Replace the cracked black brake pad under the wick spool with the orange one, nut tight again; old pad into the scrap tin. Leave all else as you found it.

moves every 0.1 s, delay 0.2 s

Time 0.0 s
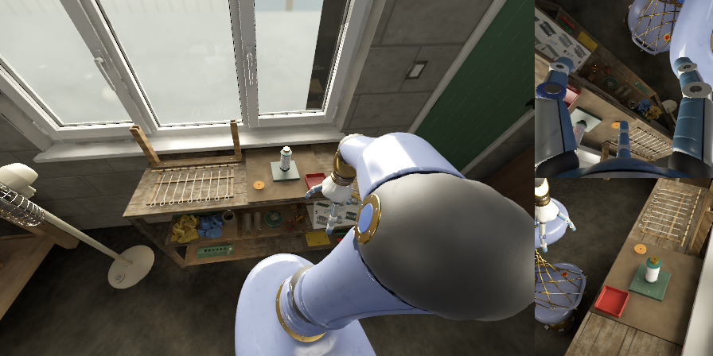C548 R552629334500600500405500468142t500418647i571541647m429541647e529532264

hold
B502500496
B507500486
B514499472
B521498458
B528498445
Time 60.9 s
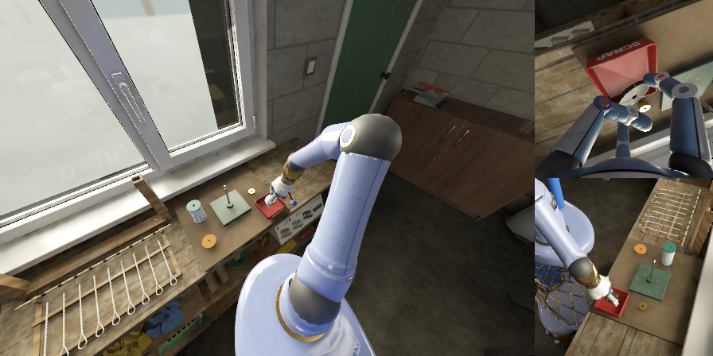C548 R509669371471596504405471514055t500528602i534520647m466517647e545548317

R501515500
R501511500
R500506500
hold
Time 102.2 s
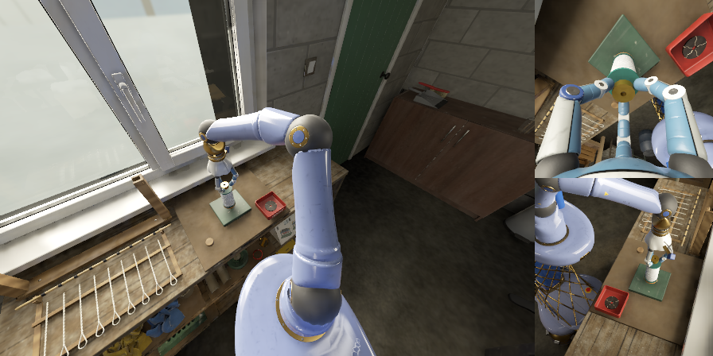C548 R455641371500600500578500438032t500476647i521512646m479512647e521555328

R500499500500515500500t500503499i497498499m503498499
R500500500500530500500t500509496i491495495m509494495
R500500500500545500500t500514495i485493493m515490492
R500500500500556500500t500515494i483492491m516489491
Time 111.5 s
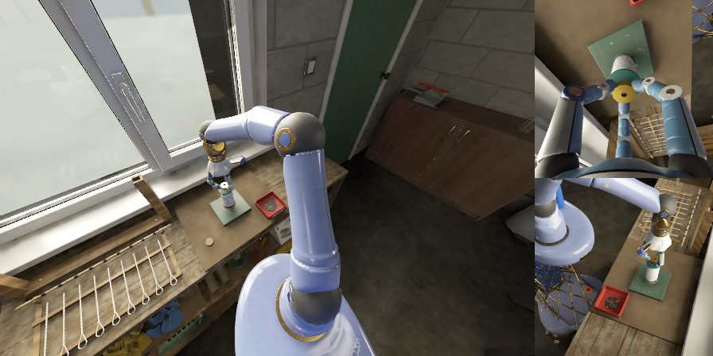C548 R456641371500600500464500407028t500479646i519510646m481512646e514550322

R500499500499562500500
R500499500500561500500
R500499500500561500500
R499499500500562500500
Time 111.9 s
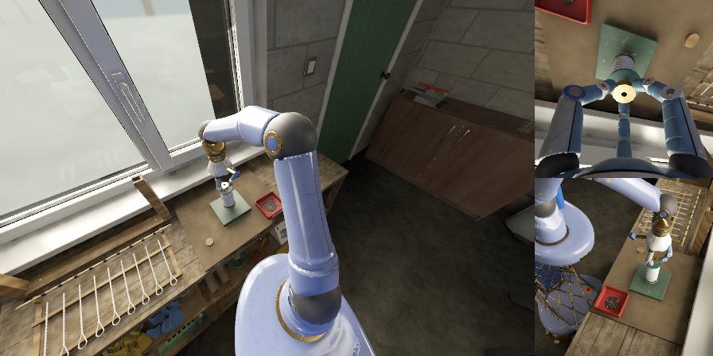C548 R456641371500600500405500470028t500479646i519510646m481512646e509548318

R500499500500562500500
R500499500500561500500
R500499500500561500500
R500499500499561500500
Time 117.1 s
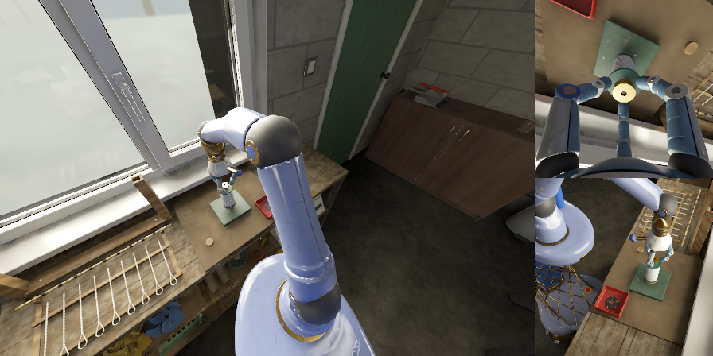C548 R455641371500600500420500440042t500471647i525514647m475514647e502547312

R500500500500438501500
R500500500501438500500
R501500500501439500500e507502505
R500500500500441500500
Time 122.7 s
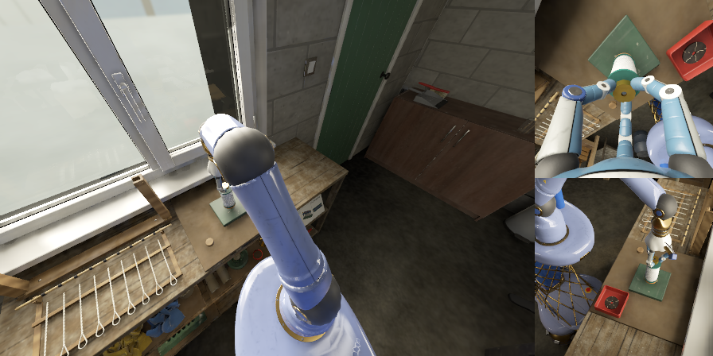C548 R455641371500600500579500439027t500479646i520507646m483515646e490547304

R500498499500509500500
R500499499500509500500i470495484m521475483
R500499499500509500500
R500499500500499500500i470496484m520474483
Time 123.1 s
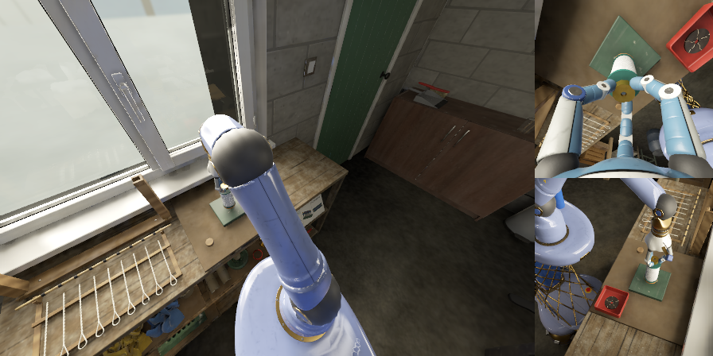C548 R456641371500600500572500430027t500479646i520507646m484516646e490547304

R500500500500495500500
Ri473491485m520474483
Ri475489485m520474483
hold
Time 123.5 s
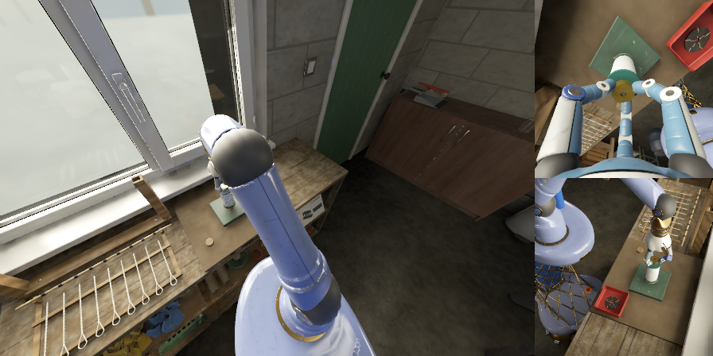C548 R456641371500600500572501430027t500478646i516513645m483514646e489547304

Rt500516493i481491490m519482487
Rt500506498i493497497m506493497
Rt500499500i500501500m500501500
R499500500500500500500t500499500i501501500m499500500
Rt500498500i501501500m498500500
R500500500500499500500t500498500i501501500m498500500
R500498500t500494500i505503500m494501500
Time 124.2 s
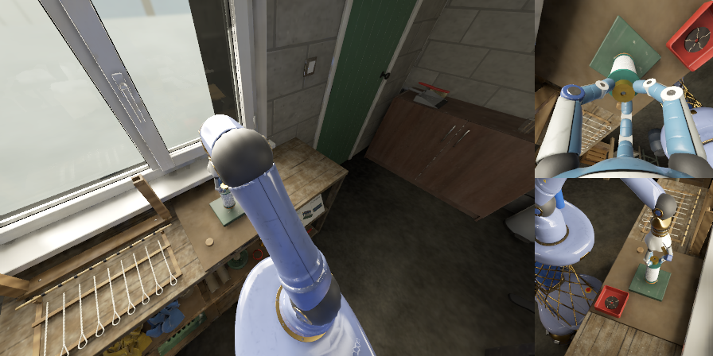C548 R456641371499600500572501430031t500477647i518514646m482516647e490547304

R500491500500500500500t500489500i512505500m489503500
R501483499500501500500t500485500i516507500m485505500
R503471497t500482500i517507500m483507500
R506464492t500482500i517508500m483508500
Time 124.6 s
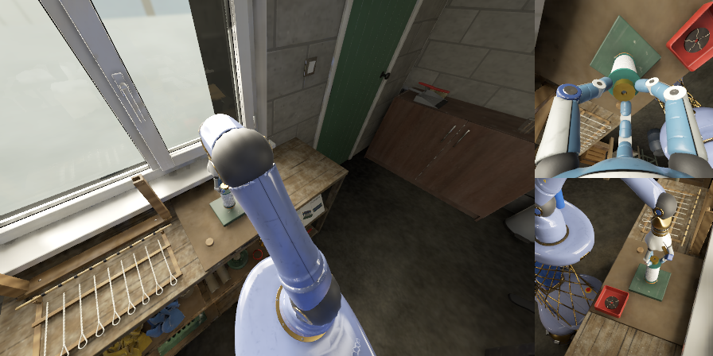C548 R456640371500600500572501431041t500471647i523516646m477517647e490547303

R513468482t500481500i517509500m483509500
R520477471t500482500i517509500m483509500
R526483463t500482500i517509500m483509500
R529487459t500487500i513507500m487507500
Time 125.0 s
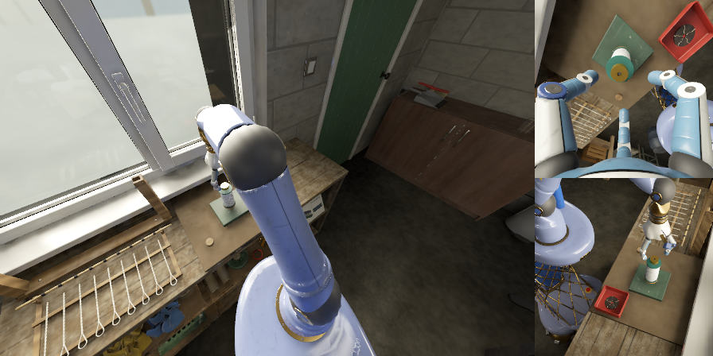C548 R458627367499600501572501430084t500449647i543525647m457525647e496542298

R527491462
R523493468
R516495477
R510497485
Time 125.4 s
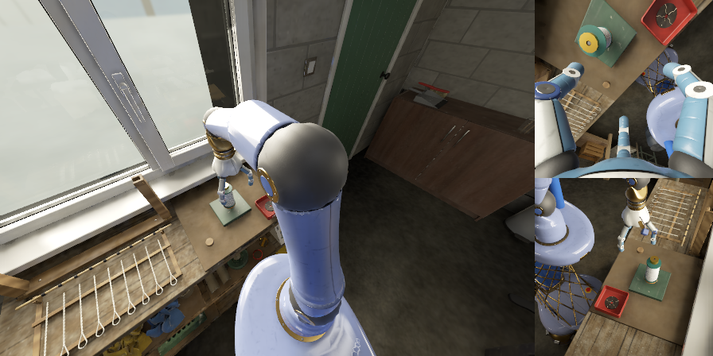C548 R470621350499600501572502430123t500431647i560535647m440535647e514533282

R504498493
hold
R500500500
hold
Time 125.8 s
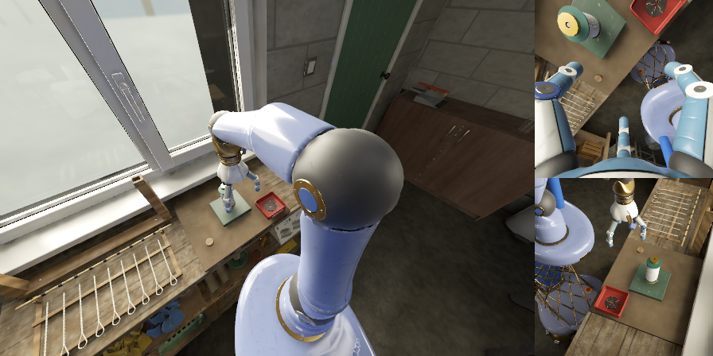C548 R474620344499600501572501430124t500430647i560535647m440535647e518532280

hold
hold
hold
hold
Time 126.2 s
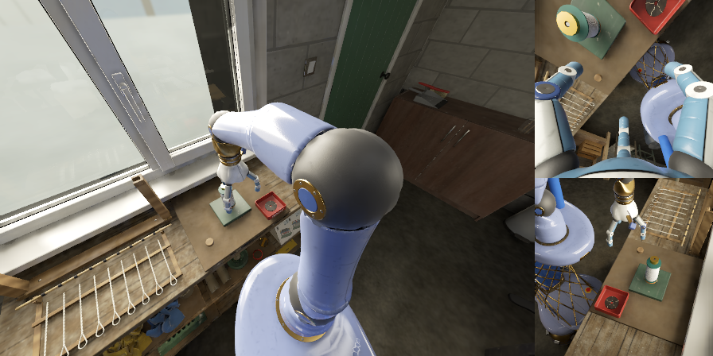C548 R474620344499600500572501430124t500430647i560535647m440535647e518532280

hold
hold
hold
hold
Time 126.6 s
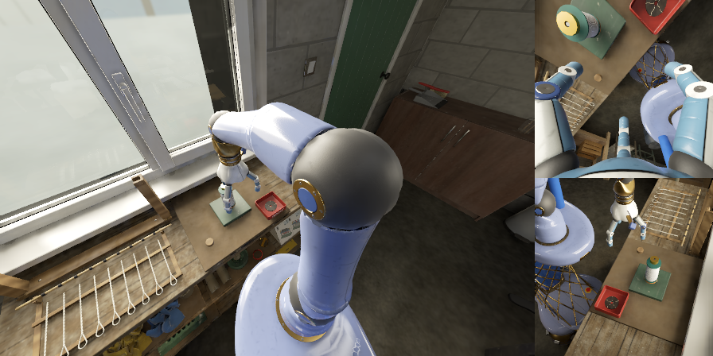C548 R474620344499600500572501430124t500430647i560535647m440535647e518532280

hold
hold
hold
hold
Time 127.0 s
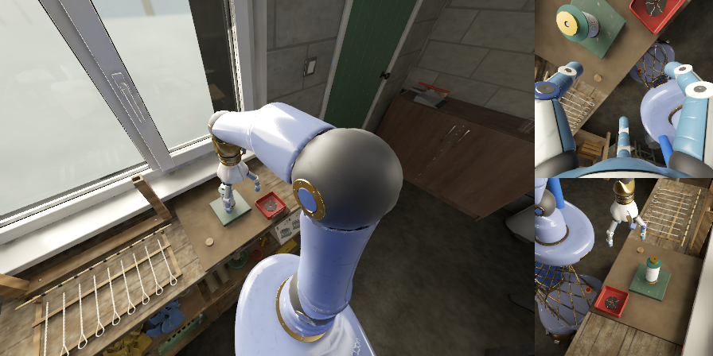C548 R474620344499600500572501430124t500430647i560535647m440535647e518532280

done
